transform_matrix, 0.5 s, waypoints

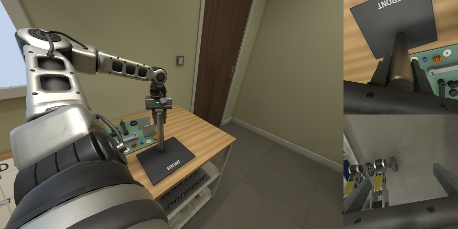R 307 -349 1078, 0 0 -100, 0 -100 0, 110. L 308 483 995, 0 0 -100, -86 50 0, 35. Base. Head 55 30. Camera 92 74 1294, 50 71 -50, 82 -57 0
right matrix: 1.000 0.000 0.001 0.307 0.000 -1.000 0.000 -0.349 0.001 0.000 -1.000 1.078; gripper: 0.110
left matrix: -0.505 -0.863 -0.001 0.308 -0.863 0.505 0.001 0.483 0.000 0.002 -1.000 0.995; gripper: 0.035
base: 0.000 0.000 0.000
head: 0.960 0.522

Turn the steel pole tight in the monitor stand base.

right matrix: 1.000 0.000 0.000 0.307 0.000 -1.000 0.000 -0.349 0.000 0.000 -1.000 1.078
left matrix: -0.998 0.065 0.000 0.309 0.065 0.998 0.002 0.483 0.000 0.002 -1.000 0.995; gripper: 0.028
